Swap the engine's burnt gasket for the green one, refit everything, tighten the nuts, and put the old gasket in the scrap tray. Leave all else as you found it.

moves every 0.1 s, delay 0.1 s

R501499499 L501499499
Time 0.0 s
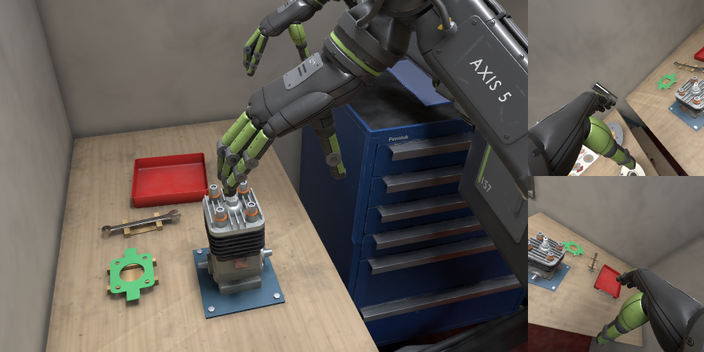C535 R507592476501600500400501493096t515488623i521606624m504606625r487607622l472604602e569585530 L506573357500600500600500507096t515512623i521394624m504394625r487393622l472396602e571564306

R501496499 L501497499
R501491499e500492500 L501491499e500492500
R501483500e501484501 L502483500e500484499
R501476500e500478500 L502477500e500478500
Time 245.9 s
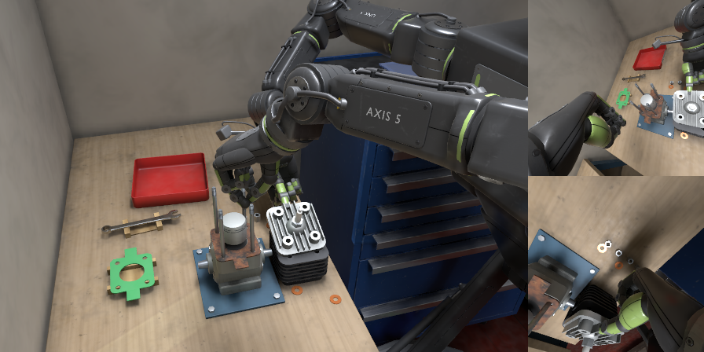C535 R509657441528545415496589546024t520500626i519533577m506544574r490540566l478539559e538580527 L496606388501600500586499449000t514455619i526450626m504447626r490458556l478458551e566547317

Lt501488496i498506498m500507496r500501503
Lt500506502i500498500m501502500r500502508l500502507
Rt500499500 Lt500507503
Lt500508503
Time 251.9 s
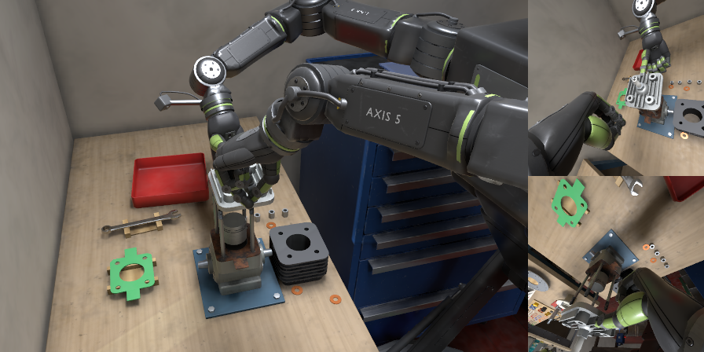C535 R485627430540513409498599514018t530505627i519533577m506544574r490540566l478539559e526576517 L496606388501600500586499449000t516456619i525450626m505455623r490457555l478457550e566547317

R496501498 Lt499501500i499502499m500499500r500502504l501502504
R499499498 Lt501483494i496510496m499508495r500501504
Rt500494499 Lt504469485i494516492m499515490r500500501l500501501
R501498500 Lt505469483i495516491m499516489r500499499l500499499
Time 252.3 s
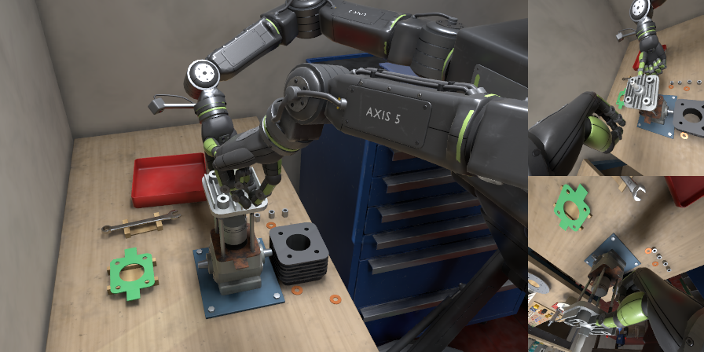C535 R483629429540513409498599514016t529507627i519533577m506544574r490540566l478539559e524576515 L496606388501600500586499449000t515460620i524452625m504452624r490458559l478459553e566547317

Lt503478488i497512493m500511493r500499497l500499498
Lt501487493i499509496m499508496
Lt500494497i503507498m498503499r500499498l500499498
Rt501497500 Lt499502499i506502500m498499501r500499498l500499498
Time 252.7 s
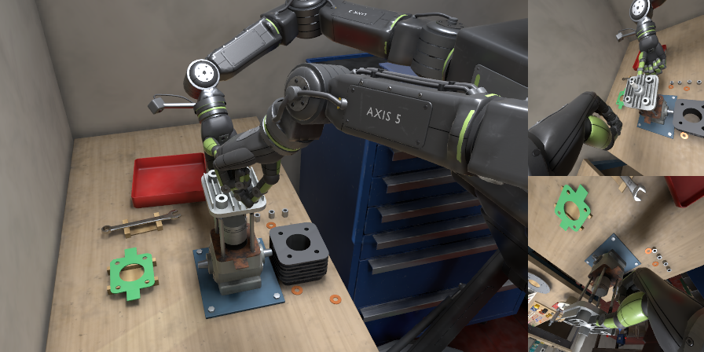C535 R482628429539513409498599513016t529507627i519533577m506544574r490540566l478539559e524576515 L496606388501600500586499449000t515456619i518450625m506454623r490457557l478459552e566547317

Rt499497500 Lt498509502i502498501m498495503r500499498
Lt498509502i501497501r499500500l501500500
Lm500496502r500501502l501501502
Lt500493498i499504498m500504497r500502504l501502504
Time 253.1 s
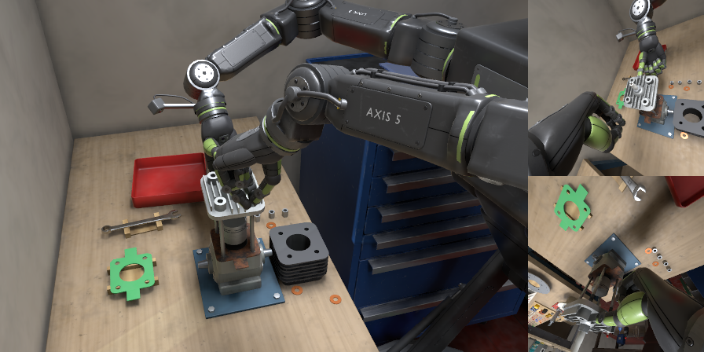C535 R483629429539513409498599513013t531510627i519533577m506544574r490540566l478539559e524576515 L496606388501600500586499449000t514461620i525449626m505450626r490457555l478458550e566547317

Rt499496500 Lt503476490i496513494m499513492
Lt505465482i494518490m499518488r500500501l500500501
Lt505471484i495514492m497515490r500499498l500499499
Lt503478489i496509496m496511493l500499498
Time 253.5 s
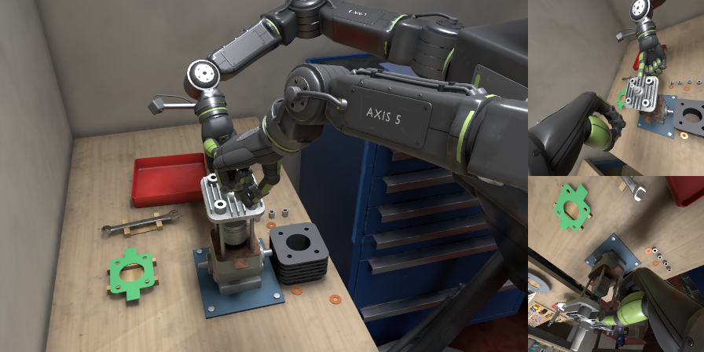C535 R483629429539513409498599514010t531513627i519533577m506544574r490540566l478539559e524576515 L496606388501600500586499449000t515456619i524454624m508452624r490458559l478460554e566547317

Lt502486493i499507498m496508496r500499497l500499498
Rt499495500 Lt501494496i501504499m496504498l500499498
Rt499495500 Lt500503500i500499501m498500501r500499498l500499498
Lt500510503i501496502m502495503r499499498l500499498
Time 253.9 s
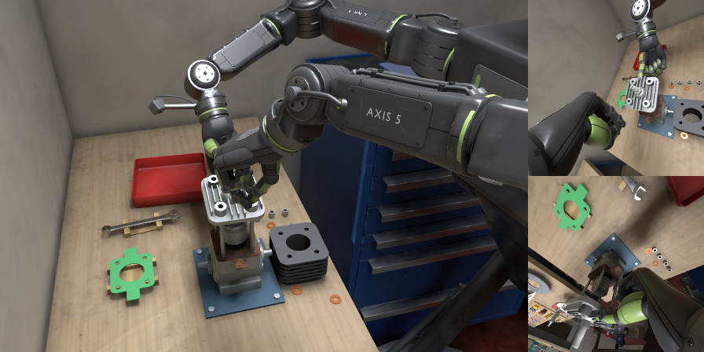C535 R483629429539514409498599514008t532515627i519533577m506544574r490540566l478539559e524576515 L496606388501600500586499449000t514454618i524452625m503454623r490457556l478458551e566547317

Lr500500501l501501501
Lt499507502m501497501r500501503l501502503
Rt499496500 Lt501490496i498506497m500506496r500502504l501502504
Lt503474488i496513494m499514491
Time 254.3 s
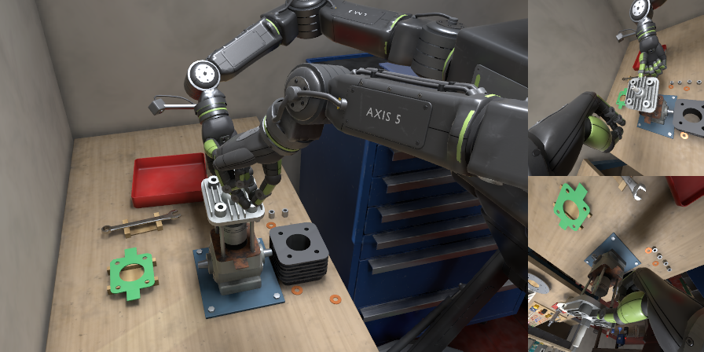C535 R483629429539513409498599514007t532517627i519533577m506544574r490540566l478539559e524576515 L496606388501600500586499449000t514462621i525449626m505450626r490457555l478458550e566547317

Lt505466482i494516491m499517488r499500500l501500500
Lt504476488i496509495m499511493r500499497l500499498
R500498501 Lt502484493i497504498m497507496
R500499501499500500500 Lt501494496i499501499m497503498l500499498
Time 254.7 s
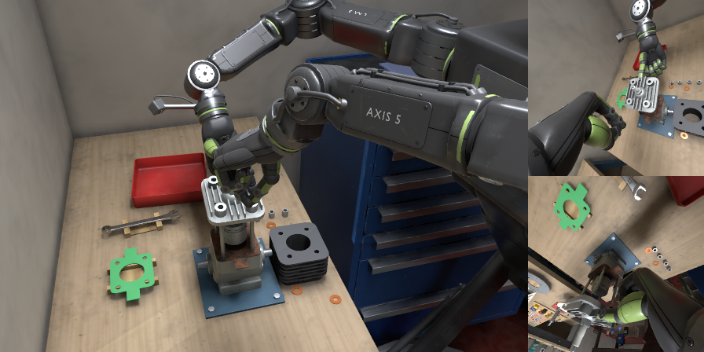C535 R483629429540513409498599514006t532517627i519533577m506544574r490540566l478539559e524576515 L496606388501600500586499449000t515456619i524455624m507453624r490458558l478459553e566547317

R500500501498500500500t499497500 Lt500503500i499497501m499500500r500499498l500499498
R500502501496500500500 Lt500510503i500496502m502496503
R500503501495500500500t500498500 Lm501496502r500500501l501500501
R500504501495501499500 Lr500501503l501501503
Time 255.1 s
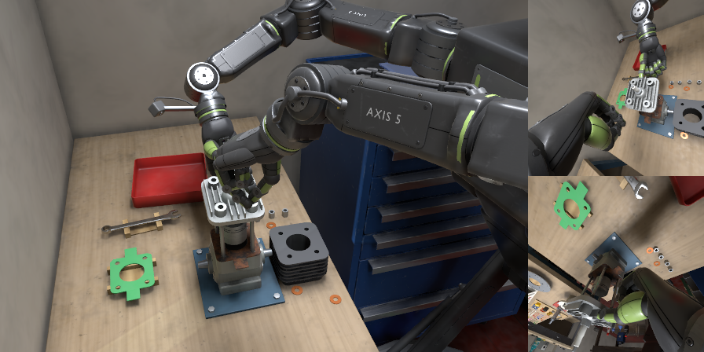C535 R483630429540510409499599511006t532517627i519533577m506544574r490540566l478539559e524577515 L496606388501600500586499449000t515457619i525451625m505452624r490457555l478458550e566547317

R501504501495501499500 Lt500497500i499503500m500502499r500501504l501502504
R501504501495500500500t500498500 Lt502480492i496510495m500510494r500501503
R500505501496500500500t500498500 Lt504467483i494517491m499516489r500500501l500500501
R500505501497500499500 Li495515492m499514490r500499498l500499498
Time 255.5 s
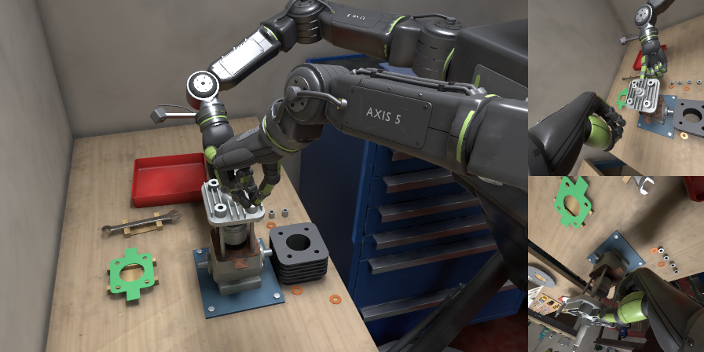C535 R483632429540503408500600504006t532518627i519533577m506544574r490540566l478539559e524579515 L496606388501600500586499449000t515459621i524452625m505452624r490458559l478460554e566547317

R501505501497500499500 Lt503481491i497510495m499509495
R501505501 Lt501490495i500507497m498505498r500499497
R500505501t500499500 Lt500498498i501503499m497501500l500499498
R500504501498501500500 Lt499506501i500497501m497497502r499499498
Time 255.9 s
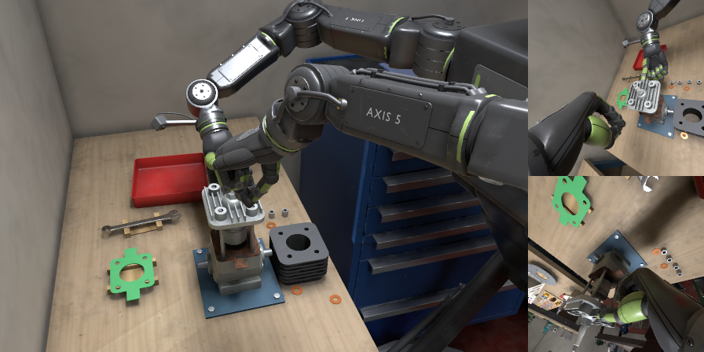C535 R483635429540500408501600500006t532518627i519533577m506544574r490540566l478539559e523581514 L496606388501600500586499449000t516455620i525452625m507453624r490457557l478459552e566547317

R500505501 Lt499509502i500496501m500496502
R500504501 Lm501496502r500501501l501501501
R500502501499500500500t500498500 Lt500499500i499502500m501501499r500502503l501502503
Rt500499500 Lt503481493i497510496m500510494r500502504
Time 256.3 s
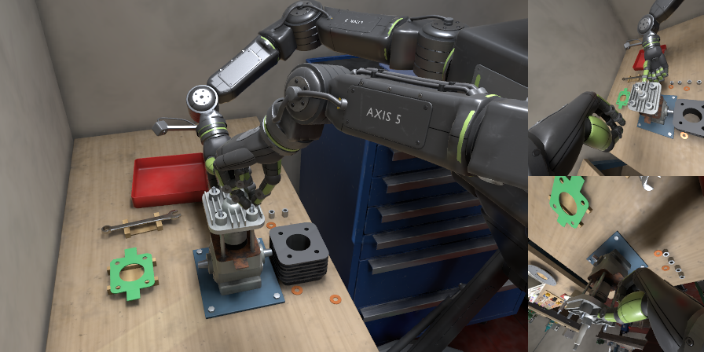C535 R483637429540498408502600499005t531519627i519533577m506544574r490540566l478539559e523582514 L496606388501600500586499449000t515462621i525449626m504450625r490457555l478458550e566547317

Lt505468484i494518491m499516489r500500502
Rt500498500 Lt504471485r500499499l500499499
Lt503483492i496510495m500507496r500499497l500499498
Lt501492496i499507497m499503499
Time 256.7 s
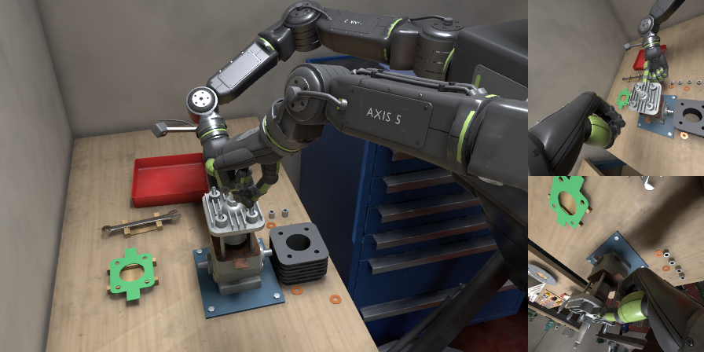C535 R483638428540498408502600498003t531520627i519533577m506544574r490540566l478539559e523583514 L496606388501600500586499449000t516453619i523451625m505456622r490458558l478460553e566547317

Rt500498500 Lt498500499i500504499m498499501r500499498l500499498
R500500501 Lt497509501i500500501m498495503r500499498l500499498
R500501501 Lt498511502i500498501m500494503r500499499l500499499
R500503501 Lt498509502r500501502l501501502
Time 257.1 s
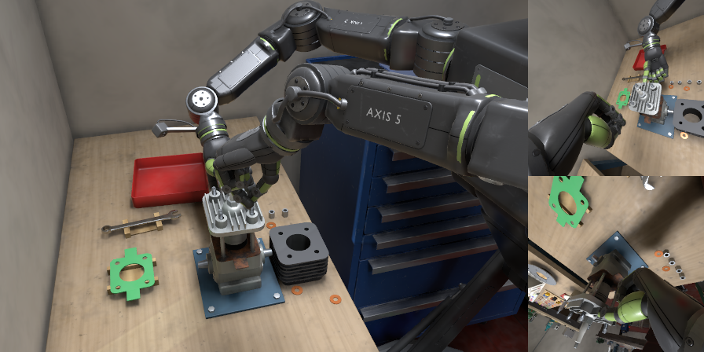C535 R483638428540498408502600498003t531520627i519533577m506544574r490540566l478539559e523583513 L496606388501600500586499449000t516455619i525450626m504455623r490457555l478458550e566547317

R500504501e501508500 Li500499500r500501503l501501503
R500505502t500499500 Lt501489497i498506498m500506497r500502504l501502504
R501506502 Lt503473489i496513494m499513492r500501502l501501502
R500504502 Lt505466482i495516491m499517489r499500500l501500500
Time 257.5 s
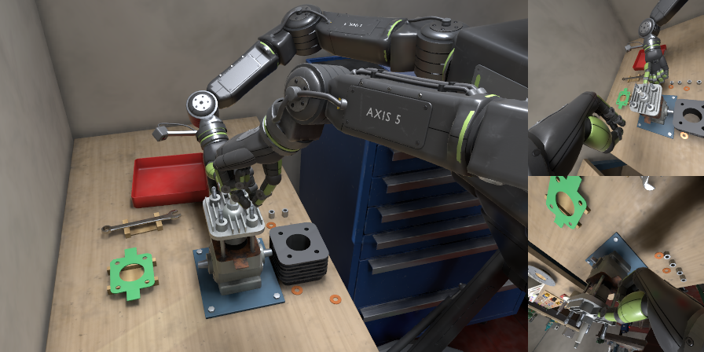C535 R483640428540497408502600498004t531520627i519533577m506544574r490540566l478539559e523585513 L496606388501600500586499449000t514462621i524452625m505451625r490458558l478459553e566547317

R500503502 Lt504476488i495511494m498512492r500499497l500499498
R500502503 Lt502485492i497505497m496508495
R500501503 Lt501493496i501504498m497504498l500499498
R499501504 Lt501502500i504502500m499500500r500499498l500499498
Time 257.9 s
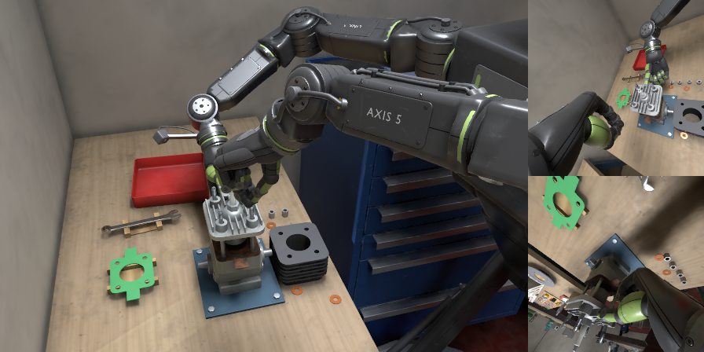C535 R483642429540497408502600498006t531518627i519533577m506544574r490540566l478539559e523586513 L496606388501600500586499449000t515456620i520451625m507452624r490458557l478459552e566547317

R499501505 Lt500510503i501497502m502496503r500499498
R499501505 Lr500499500l500500501
R499501505 Lt499507502r500501503l501501502
Rt500501500 Lt500498500i499502500m501502499r500501504l501501503
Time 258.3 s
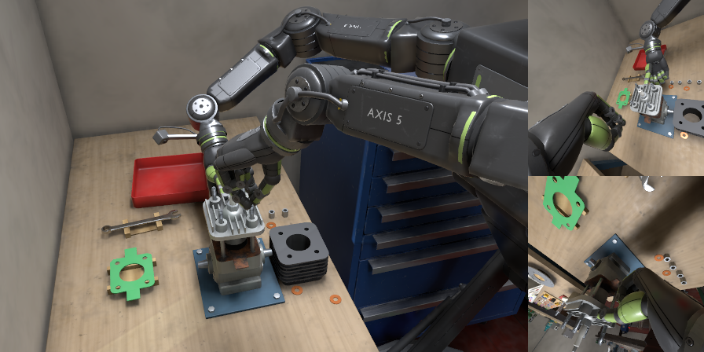C535 R483642429540498408502600498006t531517627i519533577m506544574r490540566l478539559e522586513 L496606387501600500586499449000t515460621i525450626m504451625r490457555l478458550e566547317

R499501505 Lt502481493i497509496m500510494l501501503
Lt505468484i495516492m499516489l500500501
Lt504471484i495514492r499499498l500499498
Lt503482491i497510495m500508495
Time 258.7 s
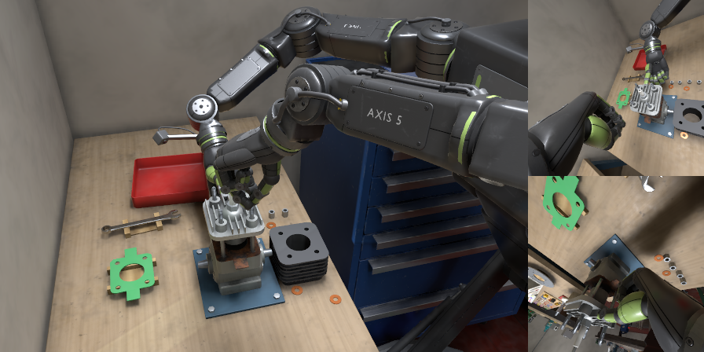C535 R483642429540498408502600498007t532517627i519533577m506544574r490540566l478539559e522586513 L496606387501600500586499449000t515455620i523452625m504454623r490458559l479459554e566547317

R499500506500498501500t500501500 Lt501490495i500508497m499504497
R498500506500495501500 Lt499498499i500503500m498500500r500499498l500499498
R496500506499491500500 Lt498507501i500498501m498496502r500499498
R494500506499488500500e487509482 Lt498509502i500497501l500500499
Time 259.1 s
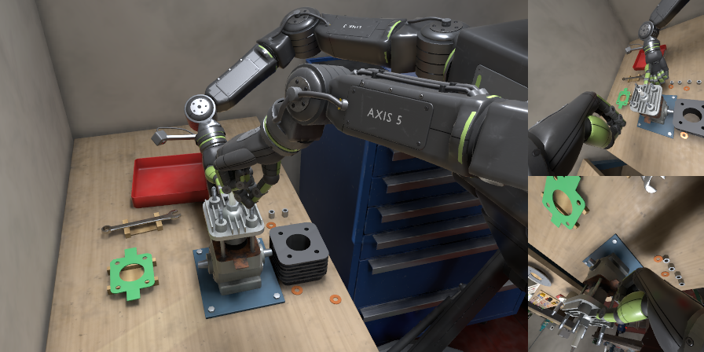C535 R483642429544498410501600499007t534517627i519533577m506544574r490540566l478539559e521586512 L496606387501600500586499449000t516454619i525451625m505454623r490457556l478458551e566547318

R493500506499487500500e487510480 Lm500496502r500501501l501501502
R492500506500487500500t496501501e486510478 Lm500498501r500502503l501502503
R490500506500487500500t495501501 Lt501489496i498506498m499506497r500502504l501502504
R489500505499488500500 Lt504473488i496514493m499513492l501501502
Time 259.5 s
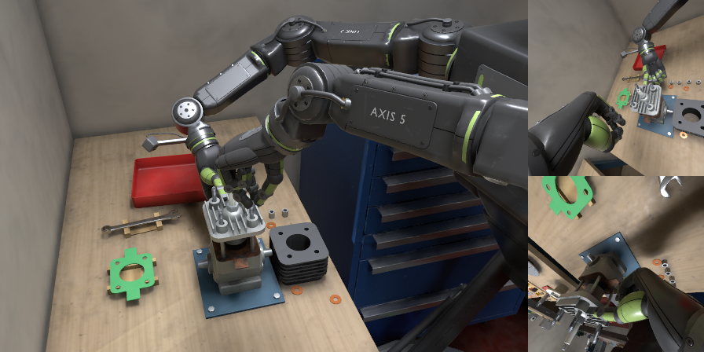C535 R484642430558498419501600499007t541516625i519533577m506544574r490540566l478539559e517589505 L496605388500600500586500449000t514463621i525449626m505450625r490457557l478459552e565547318

R489499505500493499500 Lt505466482i494518490m499517488r500499500l500499500
R490499504500499498500 Lt504477488i495511494m499512492r500499497l500499498
R491500505500505498500 Lt501486493i496505498m496508496
R493500505500509498500t495500501 Lt501494497i500504499m497504498r500499498l500499498
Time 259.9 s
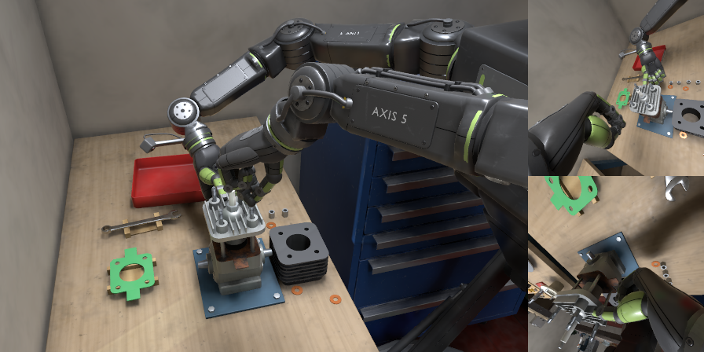C535 R484642430562499421500600499007t543517625i519533577m506544574r490540566l478539559e517590504 L497605388500600500586500449000t516455620i524454624m507452624r490458559l478459553e565547318

R495500506500512498500 Lt501503500i505502500m500500501r500499498l500499498
R497500506500515499500 Lt500510502i502498501m502496502r500499498
R499500507500517499500 Lm502496502r499500500l501500500
R501499507500518499500 Lr500501502l501501502
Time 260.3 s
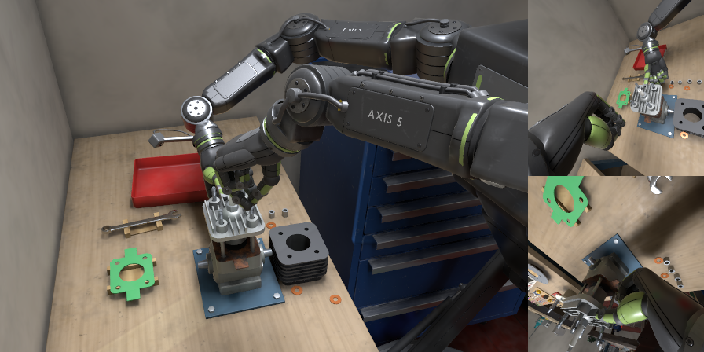C535 R483643429544498410501600498008t534515627i519533577m506544574r490540566l478539559e522589512 L496606387501600500586499449000t515457619i525450626m504452624r490457555l478458550e565547317

R502499507500518500500t504501500 Lt500497500i499502499m500502499r500502504l501502504
R503499508499518500500t506501499 Lt503480493i497510495m499510494
R504500508499517500500 Lt505467484i495517491m499516489r500500501l500500501
R505501508499515501500 Lr500499498l500499498
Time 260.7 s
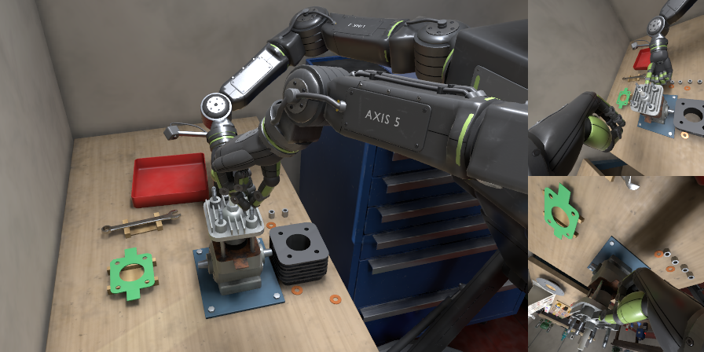C535 R482642428523498403502600499007t526516628i519533577m506544574r490540566l478539559e528587519 L495606387501600500586499449000t514458620i524452625m504452624r490458559l478460553e566547317

R506501508498512502500 Lt503484492i497510495m501507496
Rt508500500 Lt501493496i500508497m499504498r500499497l500499498
Lt499500499i501504499m498500501l500499498
Lt497509502i500499501m498496503r500499498l500499498
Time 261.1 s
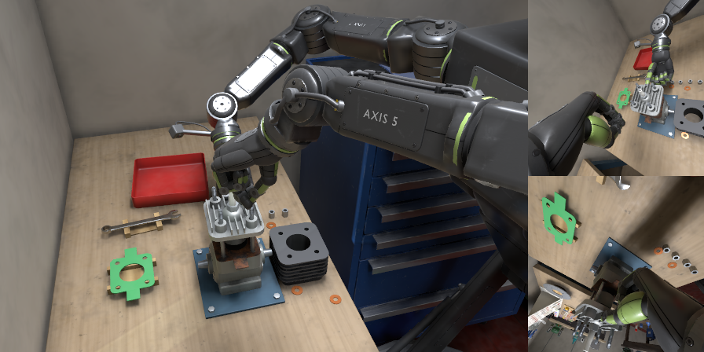C535 R482642428517498401504600499007t522517628i519533577m506544574r490540566l478539559e530587521 L495606387501600500586499449000t517453619i525451625m507455623r490457557l478459551e566546317

Lt498510502i500497501m501495503l500500499
R507502508498510503500 Lt498509502r500501502l501501502
R507502507498513503500t505499500 Li499500500m500497501r500501503l501501503
R507501507498514503500 Lt501490497i499505498m499505497r500502504l501501504
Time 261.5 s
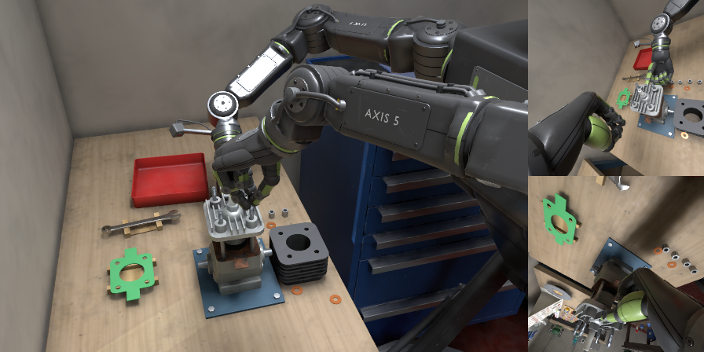C535 R482642428515499401504600499005t522518628i519534577m506544574r490540566l478539559e531586521 L495606387501600500586499449000t515461620i524451625m505451625r490457555l478458550e566546317

R507501506498514504500 Lt503474489i497512494m499513492r500501502
Lt505466483i495516491m499517489r499500500l501500500
R509502506 Lt504475488i495509495m499512492r500499497l500499498
Rt506498500 Lt502485493i497504498m497508496
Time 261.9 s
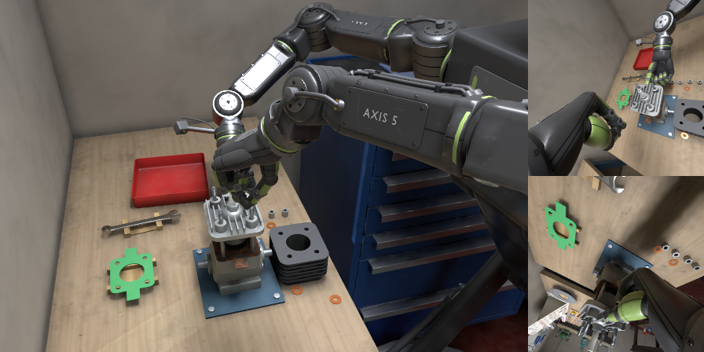C535 R481641428509499400504600500004t518520628i519534577m506544574r490540566l478539559e532586522 L495606388501600500586499449000t515456620i524456623m507453624r490459559l478459554e566546317

Lt501494497i500503499m497504498l500499498
R509502506497510504500 Lt501502500i503501500m499500500r500499498l500499498
R509502506497512504500 Lt500509502i502497501m502496502r499499498
R509501506498513505500 Li501497501r499499500l500501500
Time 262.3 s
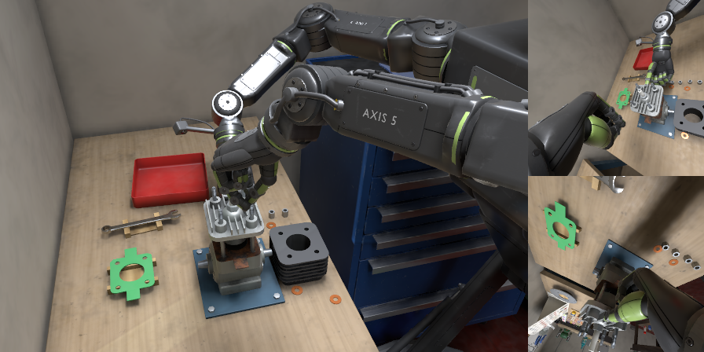C535 R480641427508499400505600499004t516520628i519534577m506544574r490540566l478539559e532586522 L495606387501600500586499449000t514455619i524452625m503453624r490458556l478458551e566546317

R509501506498514505500t506499500 Lt499507502r500501503l501502502
R509500506498515505500t506499500 Lt500498500i499502500m501502499r500501504l501502503
R510501506498514506500 Lt503481493i496510495m500510494l501501503
Rt509497501 Lt505467484i494517491m499517489r500500501l500500501
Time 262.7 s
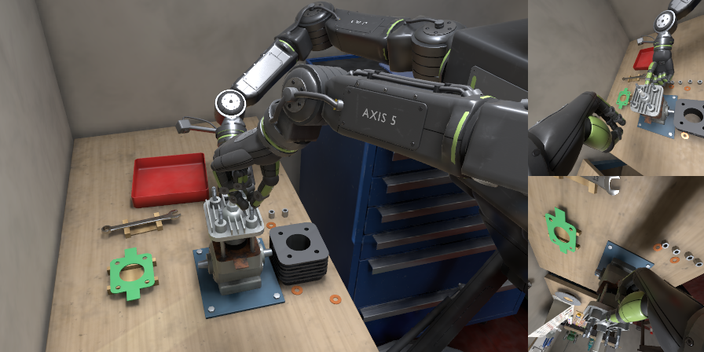C535 R479641427502499400506600499002t511521627i519534577m506544574r490540566l478539559e533585523 L495606387501600500586499449000t514462621i525449626m505450626r490458558l478459552e566546317

Lt505471484r500499498l500499499
Rt509497501 Lt504481490i498509495m500509494l500499498
R511502506t506497501 Lt502490494i500506497m499506496r500499498
R507501506 Lt500498498i500502499m497502499r500499498l500499498
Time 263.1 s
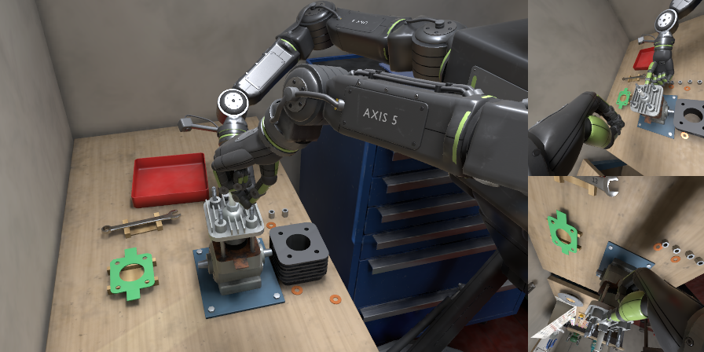C535 R479641427500499400505600499001t511523627i520535578m506544574r490540566l478539559e533585524 L495606387501600500586499449000t516455620i524452624m507453624r490457557l478459552e566546317

R502500506 Lt498507502i499496502m497498502r500499498l500499498
R501500506 Lt499509502i500496502m500497502l500499499
Rt506497500 Lr500501501l501501501
Rt505497500i500498498 Lt500500499i499502499m500501499r500502504l501502503
